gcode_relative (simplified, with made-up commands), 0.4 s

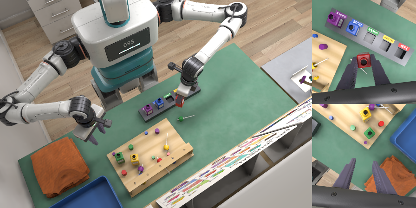R 376 -283 196, 0 0 -100, 52 -85 0, 45. L 368 122 129, -12 -9 -99, -59 81 -1, 33. Base. Camera 836 -251 1178, -42 22 -88, 51 86 -3

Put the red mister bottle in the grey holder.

T2 G91 G1 X-49.5 Y92.3 Z-10.3 A-1.8 B2.0 C-26.4 S22.8
